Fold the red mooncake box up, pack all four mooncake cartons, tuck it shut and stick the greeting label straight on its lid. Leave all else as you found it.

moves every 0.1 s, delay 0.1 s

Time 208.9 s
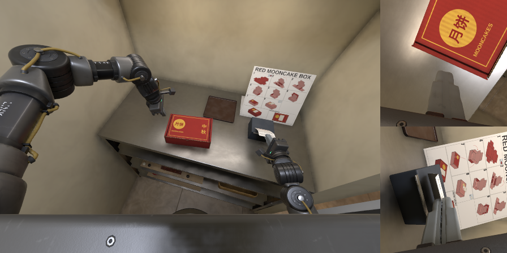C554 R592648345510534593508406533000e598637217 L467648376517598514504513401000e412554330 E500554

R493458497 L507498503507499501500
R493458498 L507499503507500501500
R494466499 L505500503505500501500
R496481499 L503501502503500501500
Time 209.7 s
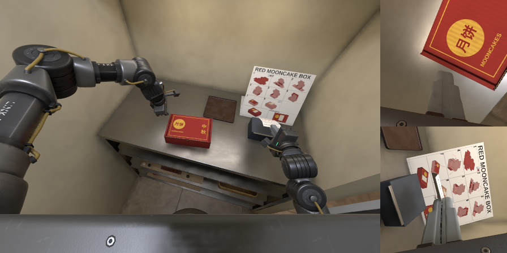C554 R589629344510534594508406533000e599637222 L470647378514596524504524403000e414554331 E500554

R500500501e518493503 Le501496500
Re528489506
Re531486508
R493501503500498502500e531486514
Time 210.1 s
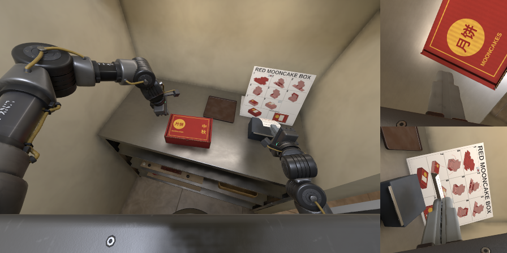C554 R589629344510534594508406533000e605635223 L470647378514596524504524403000e414553331 E500554

R474502513498492505500e530487526
R457504522497487507500e528488539
R448505527496484508500e525487547 L499500500
R446507527496483509500
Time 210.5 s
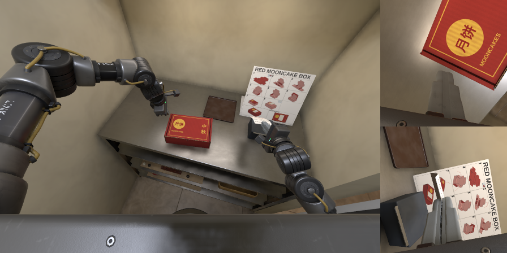C554 R578630350497536593510407536000e616630232 L470647378514596524504524403000e414553332 E500554

R446506527496483509500
R446506525496483509500
R445506523496485508500
R442506521496489505500
